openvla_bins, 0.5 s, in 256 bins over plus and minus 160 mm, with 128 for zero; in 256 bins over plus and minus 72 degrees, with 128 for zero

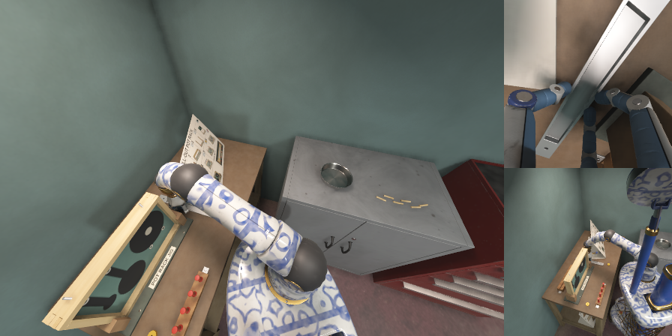R -356 206 884, 0 63 78, -29 75 -60, 31, tips 0 -33 146, 12 12 143, -16 12 142. Base. Camera 834, 0 -63 -78

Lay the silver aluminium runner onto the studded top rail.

128 111 106 128 128 128 26 128 127 128 127 128 127 129 127 128 128 128 128
